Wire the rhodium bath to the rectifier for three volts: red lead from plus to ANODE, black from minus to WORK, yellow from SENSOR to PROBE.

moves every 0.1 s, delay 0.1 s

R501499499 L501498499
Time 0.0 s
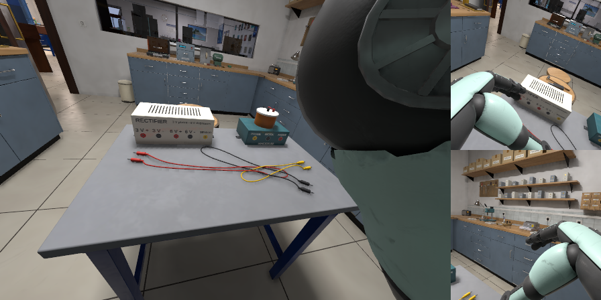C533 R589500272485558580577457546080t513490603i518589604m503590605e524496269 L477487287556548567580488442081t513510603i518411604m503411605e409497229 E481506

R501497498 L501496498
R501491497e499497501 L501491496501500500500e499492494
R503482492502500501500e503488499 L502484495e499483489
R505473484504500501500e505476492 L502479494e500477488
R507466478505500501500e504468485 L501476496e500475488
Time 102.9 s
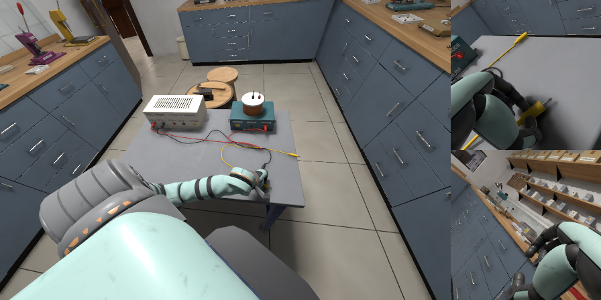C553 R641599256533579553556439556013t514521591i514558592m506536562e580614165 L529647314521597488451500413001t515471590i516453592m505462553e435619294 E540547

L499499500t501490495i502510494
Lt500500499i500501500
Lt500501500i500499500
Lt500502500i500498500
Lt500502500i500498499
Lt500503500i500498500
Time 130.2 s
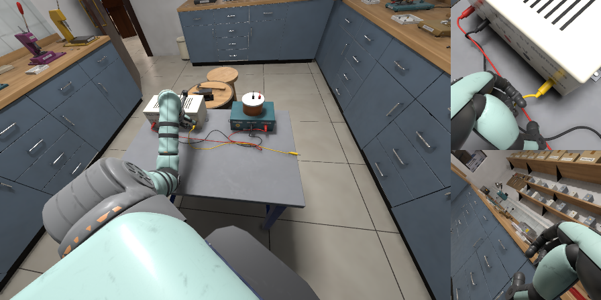C553 R641600256533579553556439556013t514521591i514558592m506536562e581614165 L454627384560579512578446470014t514479590i514442592m505463562e442615307 E540547

L550501485506521505500
L550501485507521505500
L550500485507521504500
L550501485507521503500
L550501486507520503500
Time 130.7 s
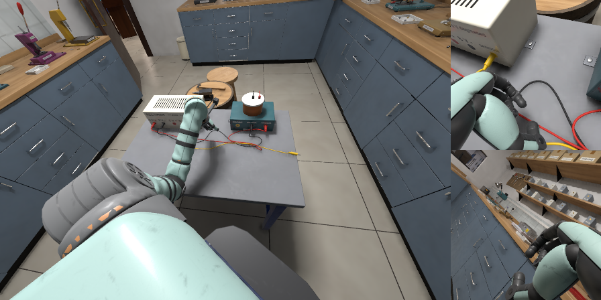C553 R641600256533579553556439556013t514521591i514558592m506536562e580615165 L482628376554584500565459436014t514479590i514442592m505463562e446618302 E540547

L549501486507520503500e504500502
L549501485507521502500
L549501485508521500500
L550500485508521499500
L550501485508520499500
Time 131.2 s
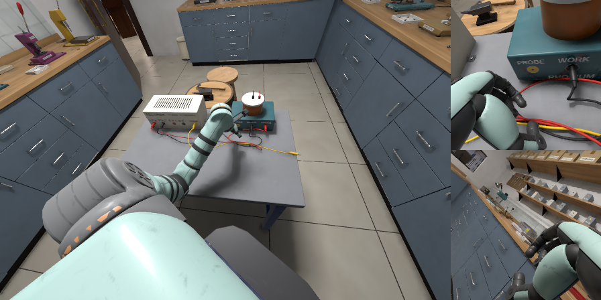C553 R641599256533579553556439556013t514521591i514558592m506536562e580614165 L509629369548588493536473411014t514479590i514442592m505463562e449618302 E540547

L549501485508520499500
L549501485508521498500e507495510
L549501485508521497500
L548501486508521497500
L548501486509521497500
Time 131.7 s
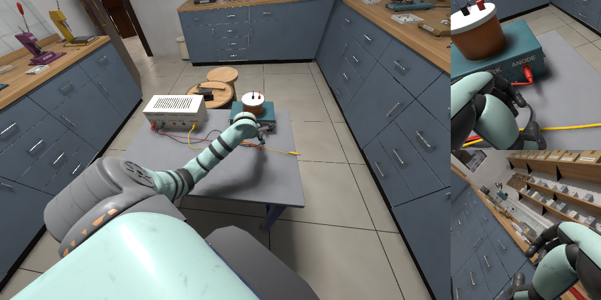C553 R641600256533579553556439556013t514521591i514558592m506536562e580615165 L536631361545588488499487401014t514479590i514442592m505463562e455617307 E540547

L547503486508519497500
L544507486507517497500
L534512489505513498500
L519517493503507498500
L508514497
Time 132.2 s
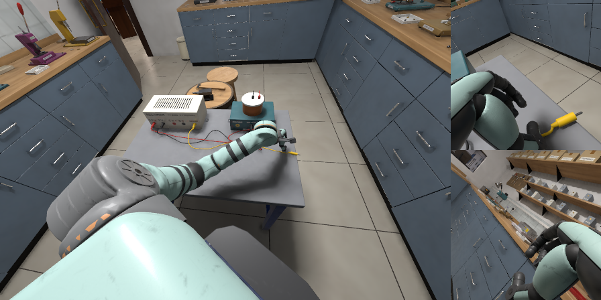C553 R641600256533579553556439556013t514521591i514558592m506536562e580614165 L558636354544589485469499405014t514479590i514442591m505463562e464614311 E540547

L501506499
hold
hold
hold
L503501498501499505500
L507503496503499510500
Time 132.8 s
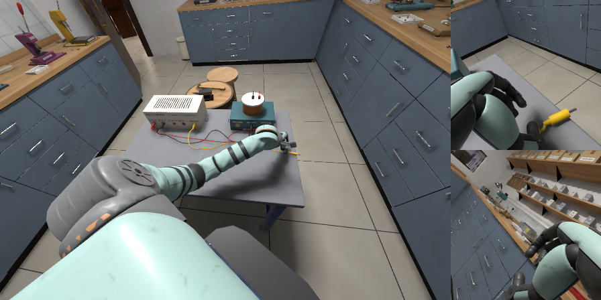C553 R641600256533578553556439556013t514521591i514558592m506536562e580615165 L560639354545588485468500405014t514479590i514442591m505463562e465614310 E540547

L511505494505500516500
L513506493506499519500e533491502
L513508492506499517500
L510510494505500513500
L505510496503500507500
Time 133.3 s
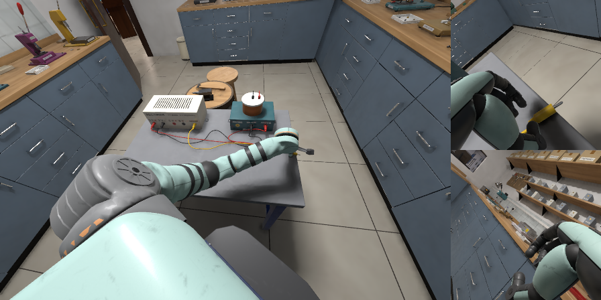C553 R641600256533579553556439556013t514521591i514558592m506536562e580615165 L565643351519598494470500405014t514479590i514442591m505463562e478611310 E540547

L501508499
hold
L499500500
hold
hold
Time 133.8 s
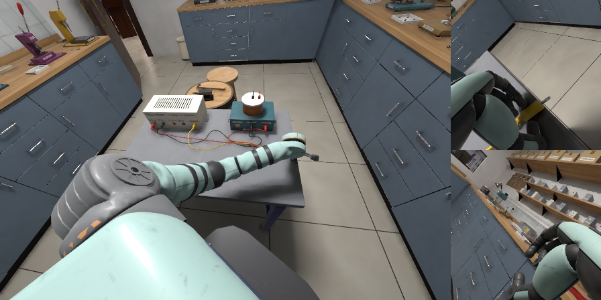C553 R641600256533578553556439556013t514521591i514558592m506536562e580614165 L567647351513599496470500405014t514479590i514442591m505463562e482611309 E540547

Lt500498500i500503500
Lt500496500i500505500
Lt500496500
Lt500497500i500505500
Lt500498500i500505500
Lt500498500i500505500
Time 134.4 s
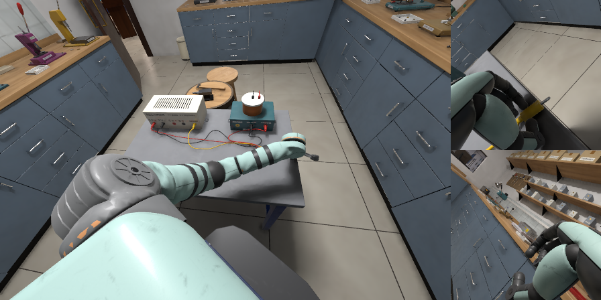C553 R641600256533578553556439556013t514521591i514558592m506536562e580614165 L567647351513599496470500405008t514475590i515447592m505463562e482611309 E540547

Lt500498500i501505500
Lt500498500i501505500
Lt500497500i501505500
Lt500501500i500501499
Lt501494496i501507495m500500499
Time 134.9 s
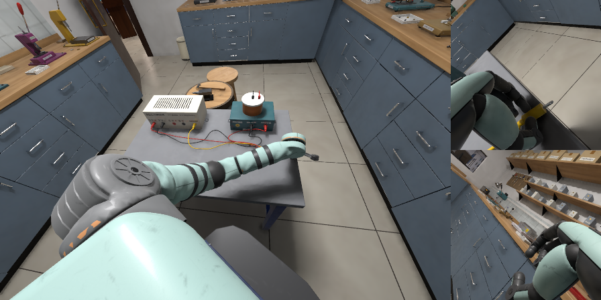C553 R641600256533578553556439556013t514521591i514558592m506536562e580614165 L567647351513599496470500405003t514473591i516452593m505463562e482611309 E540547

Lt502487492i503513490m500500497
L499497499t503481489i504517488
L499491499m500500497
L499482500499499500500t502480488i504518487m500500497
L497472501497492501500e508493506
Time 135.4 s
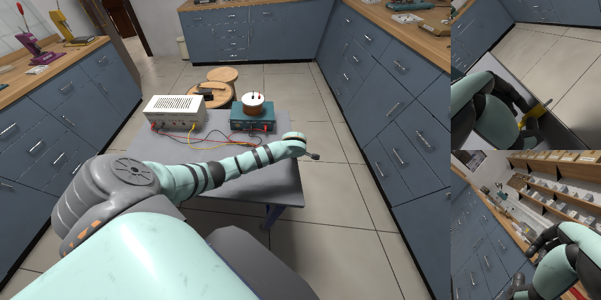C553 R641600256533578553556439556013t514521591i514558592m506536562e580614165 L566645350513599496470500405003t516473591i516453591m505463559e482611309 E540547

L494466502494484500500m500500497e511489510
L485472505492478499500i504517488e508492506
L475481508491474498500e501497503
L467491509490473498500m500500498e494501502
L463497511490473497500e491505499
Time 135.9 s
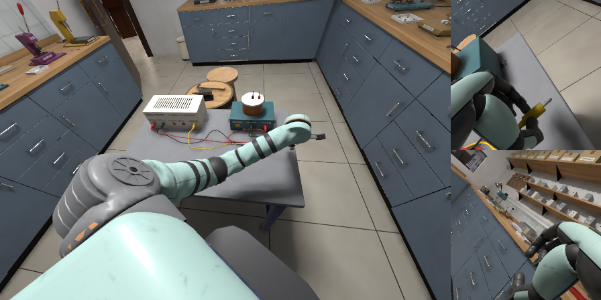C553 R641600256533578553556439556013t514521591i514558592m506536562e580614165 L559632353518598488506487401002t516473591i516454592m505463556e484608311 E540547

L463499511491473496500
L462500511491473496500m500499498
L462500510491473496500
L462500510492473495500
L461500510493473494500
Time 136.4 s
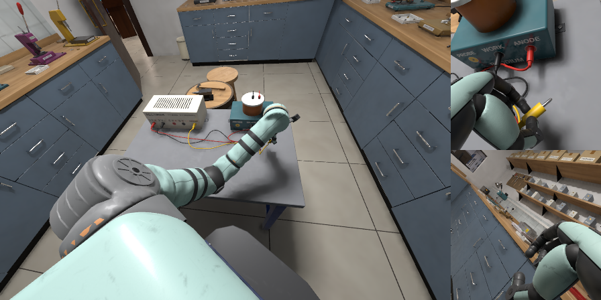C553 R641599256533578553556439556013t514521591i514558592m506536562e580614165 L539632358534593484550468420003t516473591i516454592m505462553e481613305 E540547

L461501510494473494500
L462501509494473493500
L462501509495473492500
L462501509496473492500e499504491
L462501509496473492500e498503494
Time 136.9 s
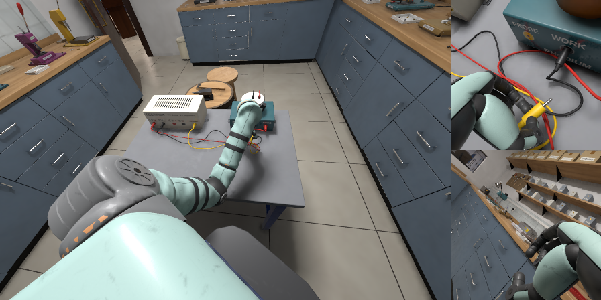C553 R641599256533578553556439556013t514521591i514558592m506536562e580614165 L519632364553585497576451457003t516473591i516454592m505462553e482617297 E540547

L464505512497474492500
L469510515497476492500
L482513516498485495500
L494514515
L499509508
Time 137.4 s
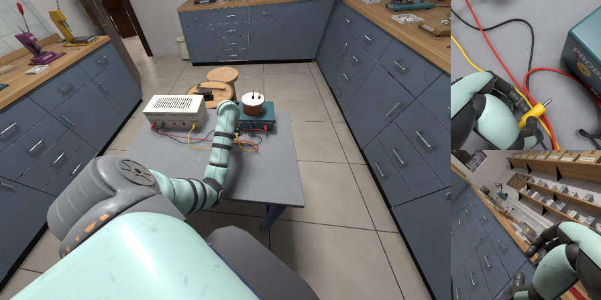C553 R641599256533578553556439556013t514521591i514558592m506536562e580614165 L506637372562577514579439490003t516473591i516454592m505462553e480618297 E540547

L499502502
hold
hold
L498499507502502500500t501480486
L498499516504504500500
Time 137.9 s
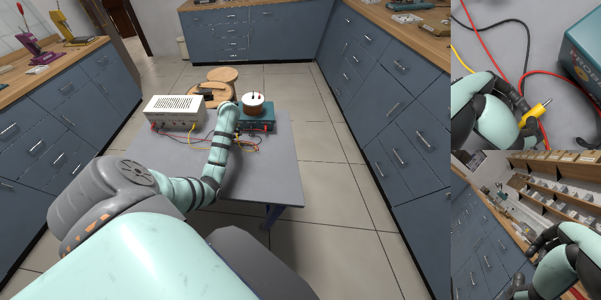C553 R641599256533578553556439556013t514521591i514558592m506536562e580614165 L505639374562577515579439489003t516473591i516454592m505462553e477618298 E540547

L499499518504503499500
L499498517503502499500e488495515
L500498514
L500498512
L500497509
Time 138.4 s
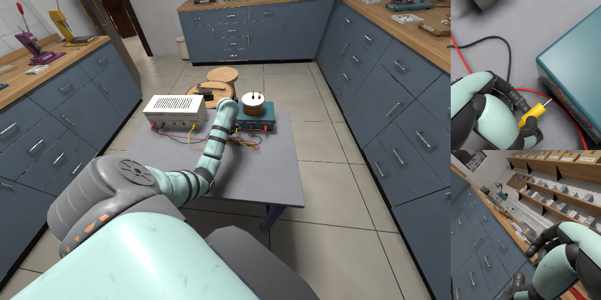C553 R641599256533578553556439556013t514521591i514558592m506536562e580614165 L506639383562577515578440483002t516472591i515453592m505462553e472616305 E540547

L500498507500499500500
L501498507499498500500
L501497507499498500500
L500498508499498500500
L500498508499498500500
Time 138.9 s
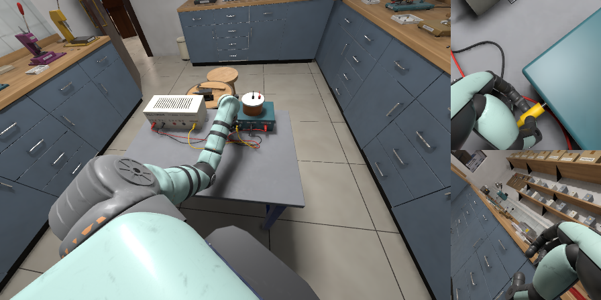C553 R641600256533578553556439556013t514521591i514558592m506536562e580615165 L506639388562577516579440486002t514472590i515453592m505462553e473613310 E540547

L501498509
L501499510
hold
L500498505t505482489i504519486
hold
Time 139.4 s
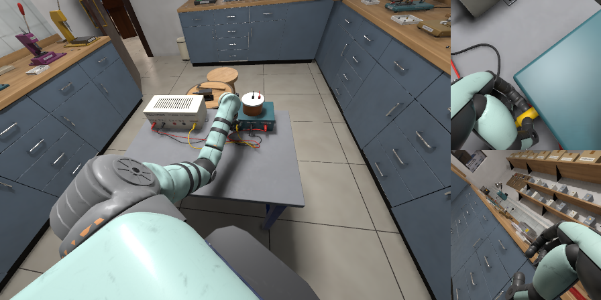C553 R641600257533578553556439556013t514521591i514558592m506536562e580615166 L507639391561577516579440487001t511471590i515453593m505462553e473611313 E540547

hold
L499498502500501500500
L499499500501502500500
L498499498502503499500
L498498496502503499500
hold
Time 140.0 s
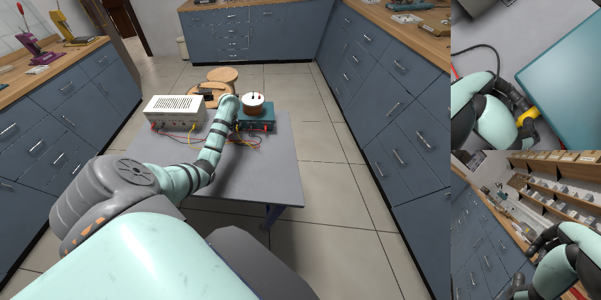C553 R641600256533579553556439556013t514521591i514558592m506536562e580615165 L506639389562577516578440484002t513472590i516453593m505462553e472612311 E540547

L499498498501502500500
hold
L499498498
L499498498500500500500t502485492i503514490
Lt501495498i501505497
Lt500501500i500499500
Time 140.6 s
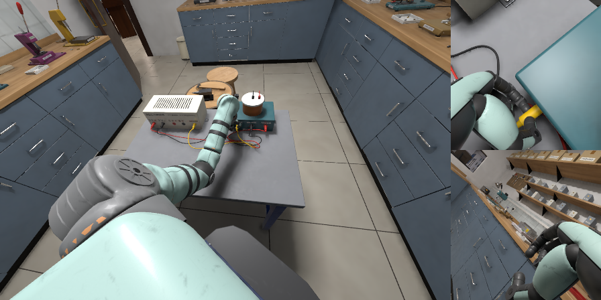C553 R641600256533579553556439556013t514521591i514558592m506536562e580614164 L506639389562577516578440482002t514472590i515454593m505462553e472613310 E540547

Lt500501500
Lt500502500i500498500
Lt500502500i500498500
Lt499506500i499493499m500500501
Lt500508500i499490499m500501505
Lt500505500m500502506
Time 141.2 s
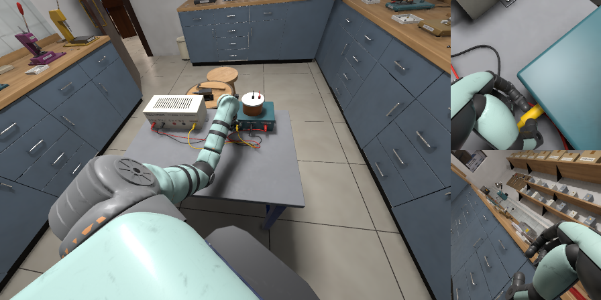C553 R641600256533579553556439556013t514521591i514558592m506536562e580614165 L506639389562577516578440482007t514475591i516450593m505462553e472613310 E540547

Lt500501500i499496500m500501506
L498497499i499499500m500500505
L493491498t500499500
L488484495m500500503
L485476488
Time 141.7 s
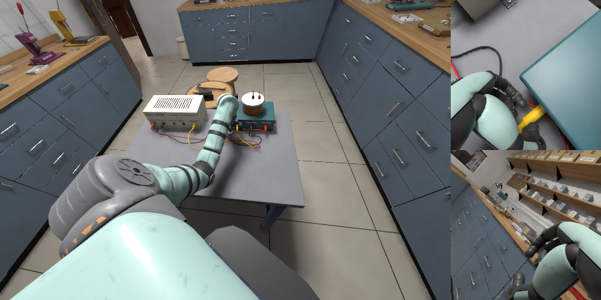C553 R641600256533579553556439556013t514521591i514558592m506536562e580614165 L505638388563576515578440482015t514479591i514442592m505464561e472613310 E540547

L485470480500502501500e511504490
L490467475502510506500
L497467474505518512500
L502470476506521515500
L504474479506523515500e520498490
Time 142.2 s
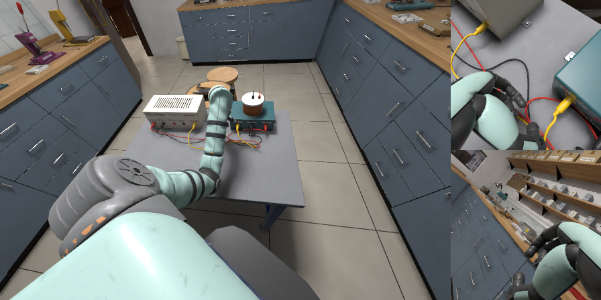C553 R641599256533578553556439556013t514521591i514558592m506536562e580614165 L499622378558581510579448468014t514479591i514442592m505464562e478615304 E540547

L505475480506524515500e520498489
L506475480506523515500e516498490
L506476480506522515500e511498492
L505478481505521514500e508499493
L503482485504517511500e506499495
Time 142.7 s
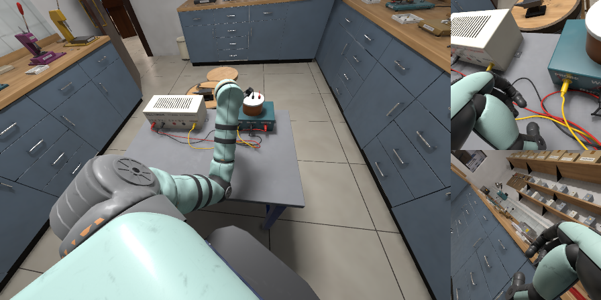C553 R641599256533578553556439556013t514521591i514558592m506536562e580614165 L501610366534594501568476431014t514479591i514442592m505464562e486614298 E540547

L502487490503512507500e505499496
L501493495501507504500e503500498
hold
hold
hold
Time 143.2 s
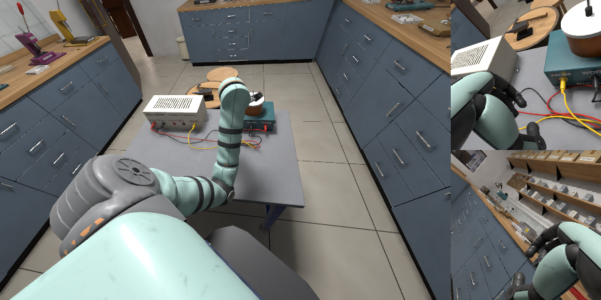C553 R641600256533579553556439556013t514521591i514558592m506536562e580615165 L502604362522597500556487418014t514479591i514442592m505464562e488614297 E540547

L487501503500497499500
L474505508501494497500e488505502
L464507511501492496500e484506503
L459508513501491496500
L458509514501491496500
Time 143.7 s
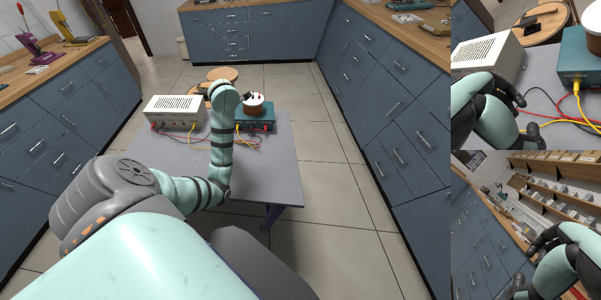C553 R641599256533578553556439556013t514521591i514558592m506536562e580614165 L493607365526597502561486422014t514479591i514442592m505464562e484616297 E540547

L457509513501491497500
L457509513501490497500e471505506
L458509513501490496500e470504506
L458509513501490496500e470503505
L458509513501490497500e471501505
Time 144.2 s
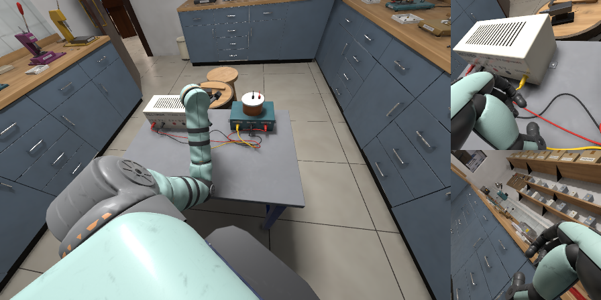C553 R641599256533578553556439556013t514521591i514558592m506536562e580614165 L470612372532594509573481434014t514479591i514442592m505464562e470619300 E540547

L458508513501491497500e471500504
L459508513501491496500e471499504
L459509513501490496500e471499503
L458509512501490497500e472498503
L458508512501490497500e473496503
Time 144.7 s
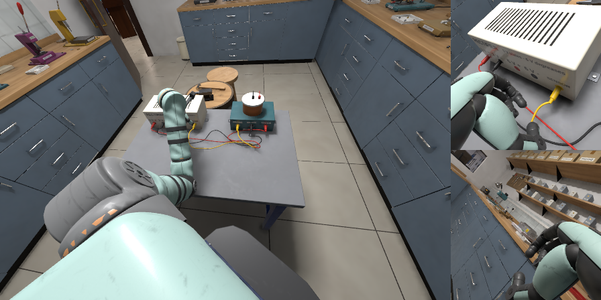C553 R641600256533578553556439556013t514521591i514558592m506536562e580614165 L448618380537592516582476448014t514479591i514442592m505464562e454619303 E540547

L459509513501490496500
L459509513502491496500
L459509512502491497500
L459508512501490497500
L459508512501490497500
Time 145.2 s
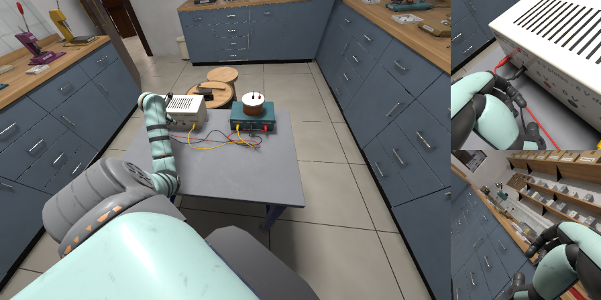C553 R641599256533578553556439556013t514521591i514558592m506536562e581614165 L425624388540588524588470463014t514479591i514442592m505464562e441615305 E540547

L459509513501490497500e476488506
L459509513501490497500
L459508512502490497500
L461508512502491497500
L465507510501492497500
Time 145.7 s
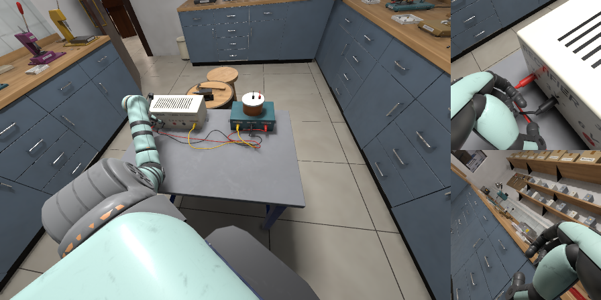C553 R641599256533578553556439556013t514521591i514558592m506536562e581614165 L402629396541585532591464480014t514479591i514442592m505464562e429608310 E540547

L471506508501493498500
L484503504501496499500
hold
L500498499500499501500
hold
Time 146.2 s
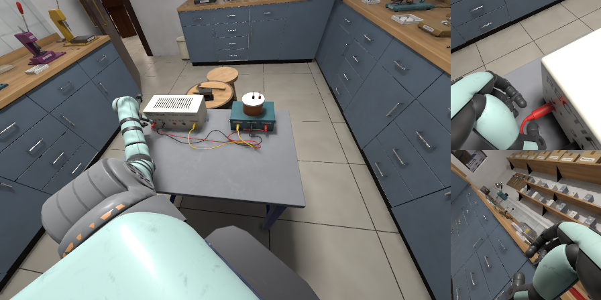C553 R641599256533579553556439556013t514521591i514558592m506536562e581614165 L390632400541583537591460488014t514479591i514442592m505464563e423602313 E540547

hold
hold
hold
L501498499
hold
hold
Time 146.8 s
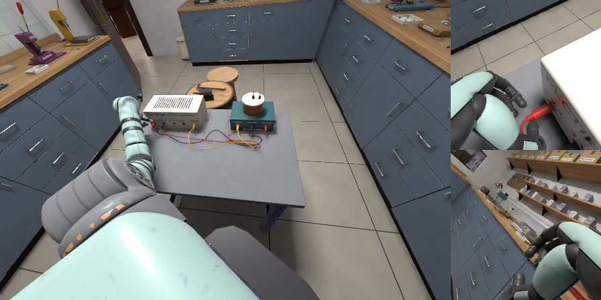C553 R641599256533579553556439556013t514521591i514558592m506536562e581615165 L390632400540583537591461489014t514479591i514442592m505464562e424602313 E540547

hold
L501503502
L501508505
L501510506
L501510506
L501509504
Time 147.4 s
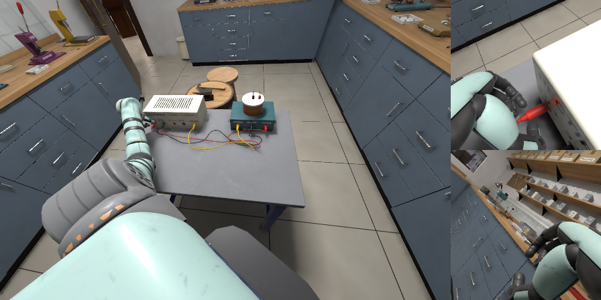C553 R641599256533579553556439556013t514521591i514558592m506536562e581615165 L391636402541583537591461489014t514479591i514442592m505464563e424601314 E540547

L500507501
L500503500
L500500499
hold
hold
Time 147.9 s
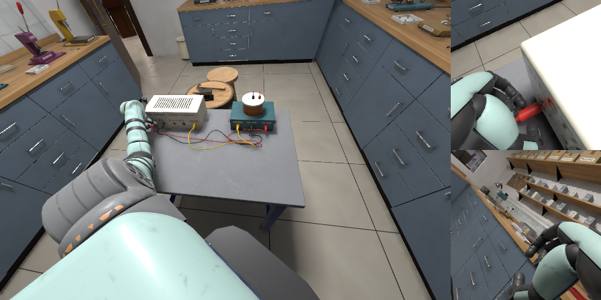C553 R641599256533578553556439556013t514521591i514558592m506536562e581614165 L391640403541583537591461489014t514479591i514442592m505464562e424600315 E540547

hold
Lt501495500i501506500
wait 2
Li500506500
Lt500499500i500506500
Lt500498500i500501500
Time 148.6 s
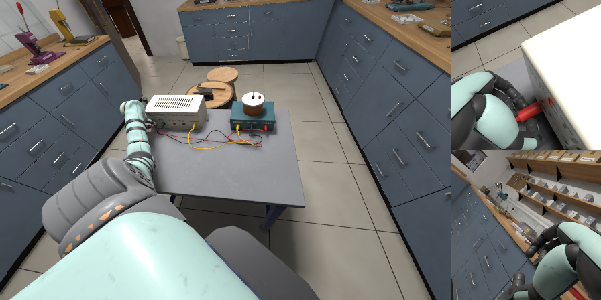C553 R641599256533579553556439556013t514521591i514558592m506536562e581615165 L391640403540583537591461489007t515475591i515448592m505464562e424600315 E540547

Lt500497500i500499499
Lt500497500
Lt500496500
Lt500498498i500504498
Lt501491495i502511495m500500498
Lt502484490i503517490m500500497
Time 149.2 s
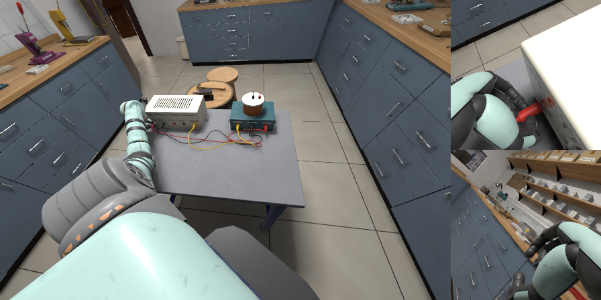C553 R641599256533579553556439556013t514521591i514558592m506536562e581615165 L391640403540583537591461489003t514471590i515449592m505464562e424600315 E540547

Lt503482489i504518488
Lm500500497
hold
Lm500500497
hold
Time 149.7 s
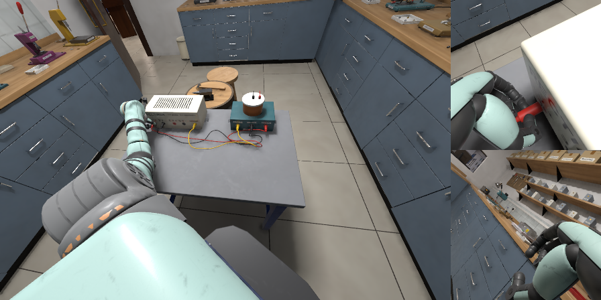C553 R641599256533579553556439556013t514521591i514558592m506536562e581615165 L391640403540583537591461489000t515470589i515451591m505464558e424600315 E540547

hold
L501498502499498500500m500500497
L502497505498495500500
L502497507
L502498509
L502498507m500499499
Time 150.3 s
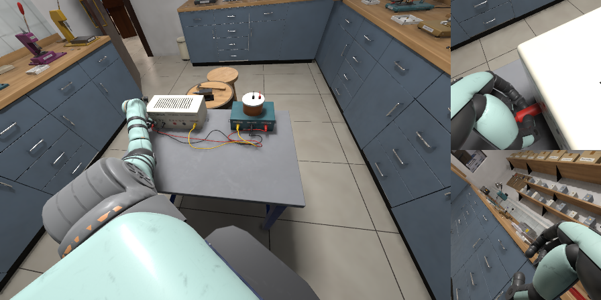C553 R641599256533578553556439556013t514521591i514558592m506536562e581615166 L391640405539584537592461494000t513469589i515451591m505464554e425599318 E540547

hold
hold
L501498502501502500500
L500498500501503500500
L500498498501503500500
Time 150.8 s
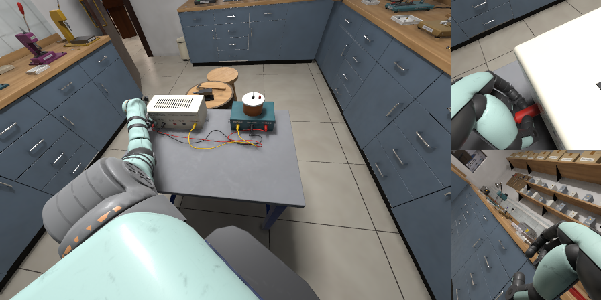C553 R641599256533578553556439556013t514521591i514558592m506536562e581615165 L391640405539584538592461492000t512469589i515451591m505463553e425599318 E540547

L500498496501503500500
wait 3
Lt501491495i502510495
L500498498t499500500i500501500
Lt500501500i500499500
Lt500501500i499499500
